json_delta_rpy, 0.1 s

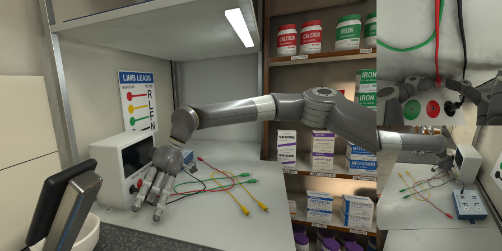R 589 518 9, 1 51 -86, -97 23 12, 23, tips 0 -24 158, 30 122 159, 0 22 160, -30 125 157. Base. Camera -29 563 352, 94 -29 -19, -30 -95 -6

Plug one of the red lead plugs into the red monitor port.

{"arm": {"thumb": {"thumb_x": 0.0, "thumb_y": 2.1, "thumb_z": -0.2}, "index": {"index_x": 0.0, "index_y": -0.5, "index_z": 1.0}, "middle": {"middle_x": 0.0, "middle_y": -1.6, "middle_z": 0.0}}}
